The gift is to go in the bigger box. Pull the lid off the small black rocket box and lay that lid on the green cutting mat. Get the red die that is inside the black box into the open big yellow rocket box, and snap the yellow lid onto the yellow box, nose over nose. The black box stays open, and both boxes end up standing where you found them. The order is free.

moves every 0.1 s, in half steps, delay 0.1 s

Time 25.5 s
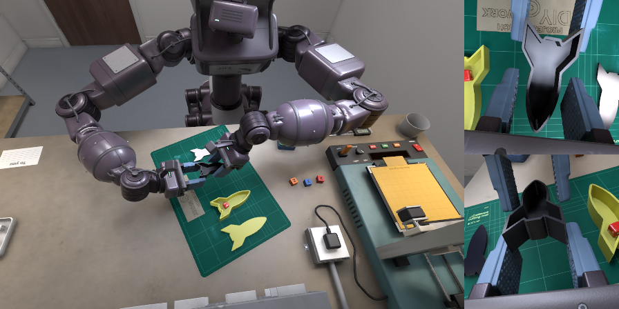C557 R483649330589529535537500407045e383636377 L493648333443579478464500593044e602614369

hold
hold
L500500500500500500463
hold
hold
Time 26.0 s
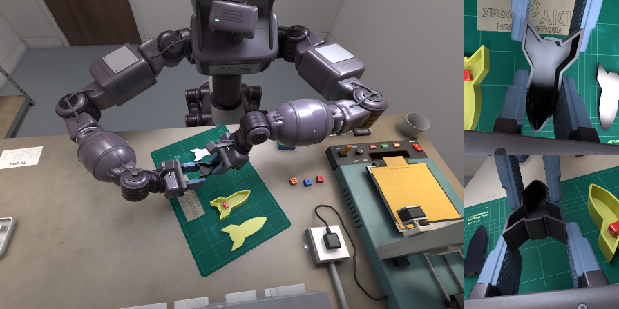C557 R483649330589529535537500407045e383636377 L493648333443579478464500593027e602614369

hold
R500500500500500500519
hold
hold
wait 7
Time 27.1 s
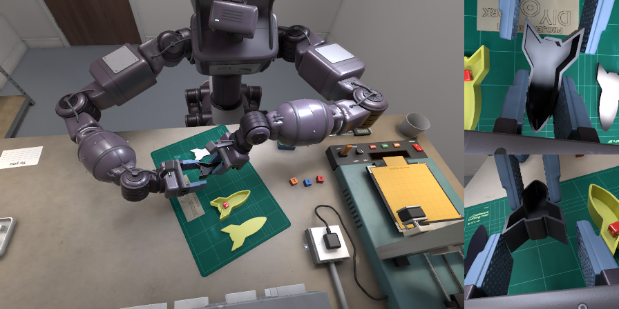C557 R483649330589529535537500407064e383636377 L493648333443579478464500593027e602614369

R494498498500500500530
R484494493
R467486480
R452478464500502498500
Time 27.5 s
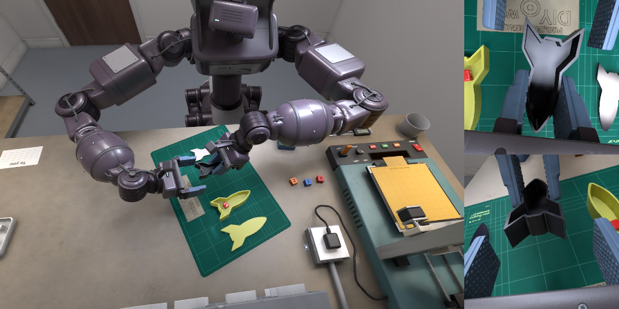C557 R480648328589529535537500407094e382635377 L493648333443579478464500593027e602614369

R453470444500504496500 L498502500502500498500
R470466427502506494500 L494506504504500492500
R490464416504508492500e538498464 L490514506505500482500
R500466414504510492500 L487524511509502472500
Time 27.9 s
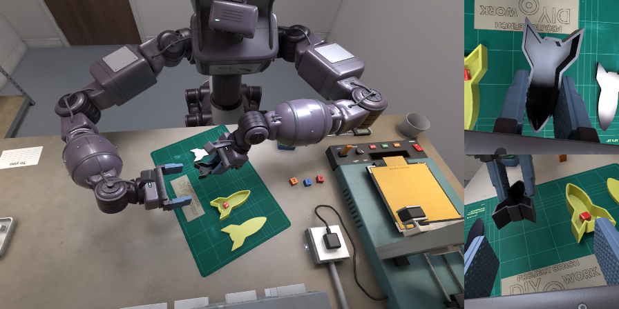C557 R474642315591525532533500406094e386634374 L492649334447582480464500593027e600613368

R500470426502508492500 L483536513511502471500e447480483
R501480446502506494500 L483554513509500478500
R502490468502504496500 L488566509505500486500
L494564504
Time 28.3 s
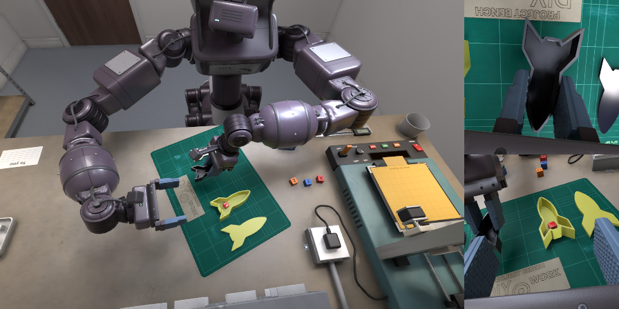C557 R474637303594521529529500404094e393634368 L489659336461591485464500593027e591613365

R502496498 L498550500
L500536500
R500500500 L500522500500500500515
hold
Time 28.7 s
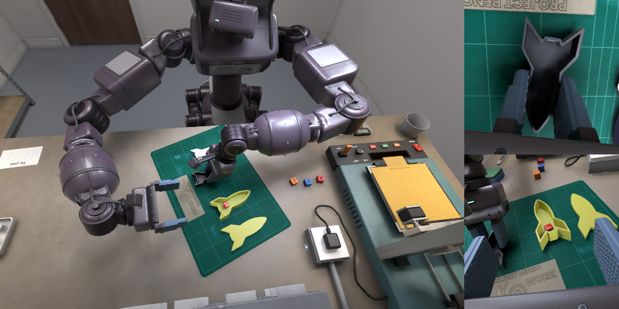C557 R474637303594520528529500404094e393634368 L489667336461591485465500594027e590617365

hold
hold
hold
hold
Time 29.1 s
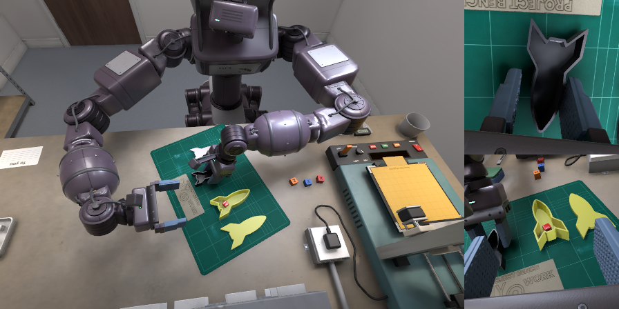C557 R474637303594520528529500404094e393634368 L489667336462591485464500593042e590617365

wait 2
L500490502
L500470500500500500524
L506438492
L515420479500498500500
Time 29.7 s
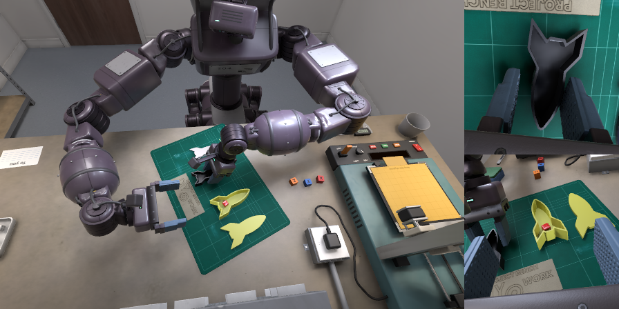C557 R474637303594520528529500404094e393634368 L489663336461591486464500593042e591614365

L534434452500494502500
L550466423500490502500e524482509
L561490407498488502500
L563494403498490502500
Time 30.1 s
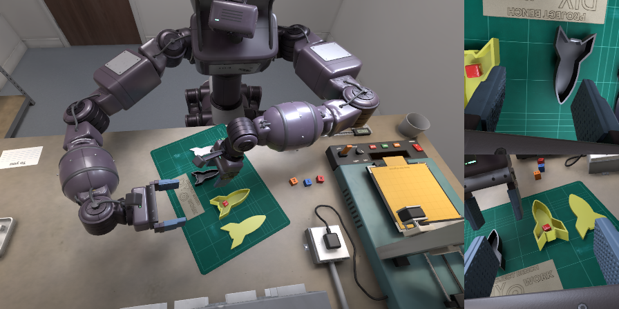C557 R474637303594520528529500404094e393635368 L496653325461591484460500592066e595610366

L563498405498490502500
L565502405498490502500
L561510407500490502500
L558514415500492502500
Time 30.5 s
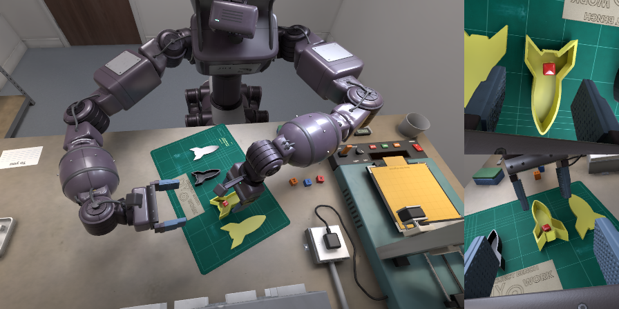C557 R474637303594520528529500404094e393634368 L509652306461590480454500589066e597613367

L543516436
L528516459498498500500
L511512479
hold
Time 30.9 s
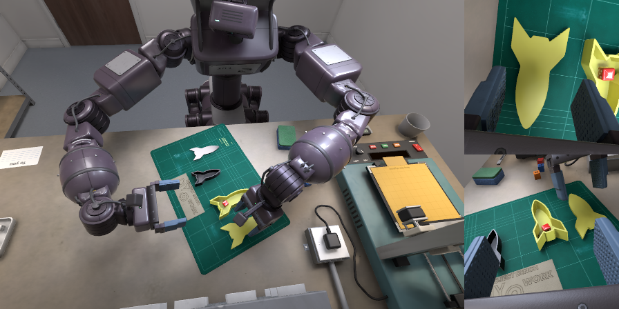C557 R474637303594520528529500404094e393634368 L517655295461590479452499587066e596615366

hold
hold
L500500500
L500504500500500500484
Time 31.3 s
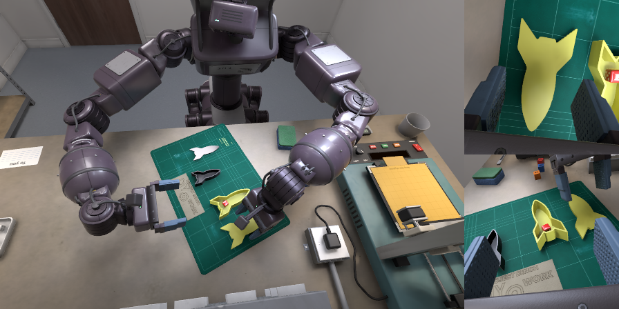C557 R474637303594520528529500404094e393634368 L517656294461590478451500587066e595616366

L500516500
L500530502
L498542502
L498544502500502500500
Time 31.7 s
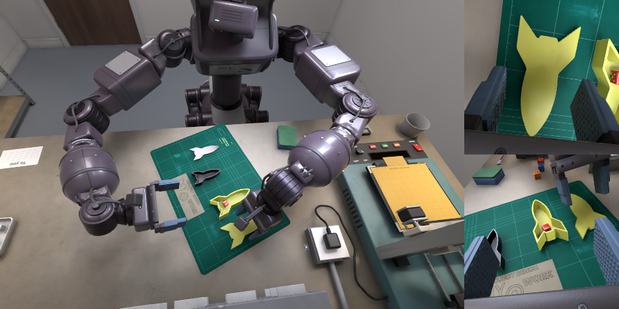C557 R474637303594520528529500404094e393634368 L517661294461590478451500587050e596618366

L498540500
L500530500
L500518500
hold
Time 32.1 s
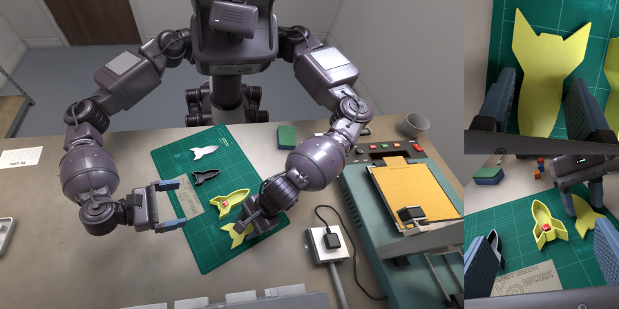C557 R474637303594520528529500404094e393634368 L517667294461590479452500588050e595622366

hold
L500502500500500500460
L500502500500500500460
L500502500500500500460
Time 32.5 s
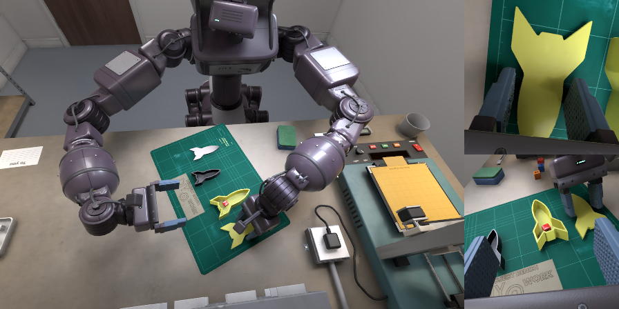C557 R474637303594520528529500404094e393634368 L517667294461590479452500588050e595622366

hold
L500502500500500500460
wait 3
L500488500
L500470500
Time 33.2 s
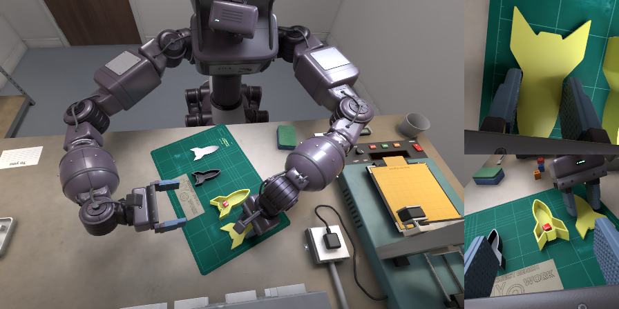C557 R474637303594520528529500404094e393634368 L517667295461590479452500588040e595622366

L494442508
L489430523e506454504
L476450545500498500500
L467484566500496500500
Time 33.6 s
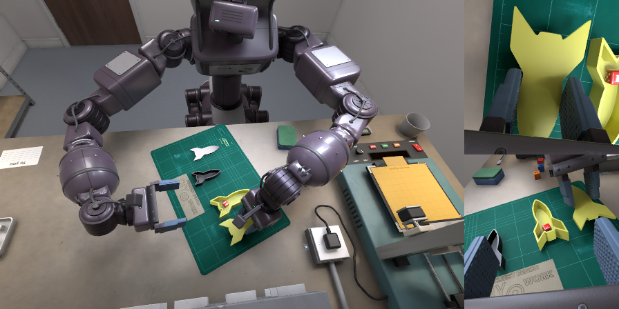C557 R474637303594520528529500404094e393634368 L516656297461590478452500588040e597614367

L460512578
L462516572500496500500
L471516554
L482518531
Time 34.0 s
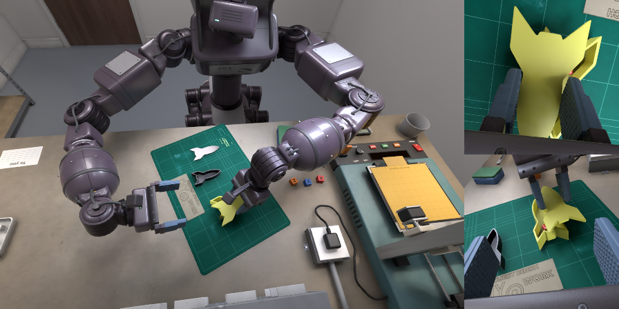C557 R474637303594520528529500404094e393634368 L508657312462590477449500586040e599614368

L495518512
hold
hold
hold
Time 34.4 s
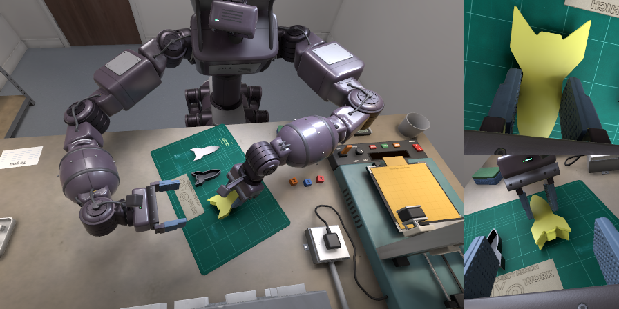C557 R474637303594520528529500404094e393634368 L507660314462590478449500586040e599615368

hold
L500502498
L500502498
hold
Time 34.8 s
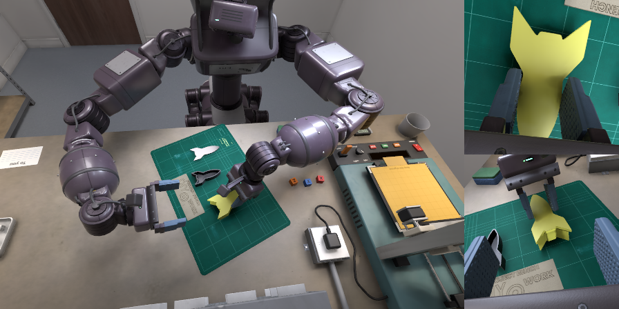C557 R474637303594520528529500404094e393634368 L507660314462590478449500586040e599615368

hold
hold
hold
L500496500496500506500
L498492500493500512500
